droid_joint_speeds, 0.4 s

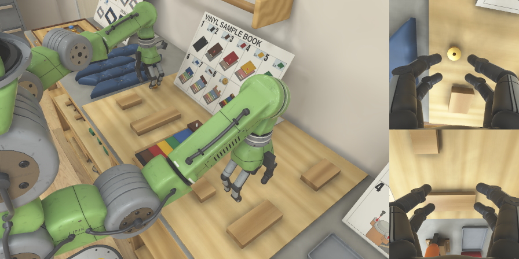R joints 4 -15 81 52 104 165 99, 493 -230 884, 0 -1 -100, 100 2 0, 71, tips 18 -43 147, 18 43 147, -18 43 146, -18 -43 146. L joints 20 15 72 10 41 -120 118, 569 378 829, -1 -1 -100, 13 -99 0, 40, tips 18 28 146, 18 -28 146, -18 -28 146, -18 28 146. Torso joints 632. Base. Camera 120 -510 1447, 45 60 -66, 81 -59 2

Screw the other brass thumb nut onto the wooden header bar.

[0.00, 0.00, 0.00, 0.00, 0.00, 0.00, 0.00, 0.44, 0.000, 0.000, 0.000, 0.000, 0.000, 0.000, 0.000, 0.000, 0.000, 0.000, 0.000, 0.000, -0.01, -0.04, -0.10, 0.04, -0.08, 0.14, -0.05, 0.68, 0.000, 0.000, 0.000, 0.000, 0.000, 0.000, 0.000, 0.000, 0.000, 0.000, 0.000, 0.000, 0.000, 0.000, 0.000, 0.000]
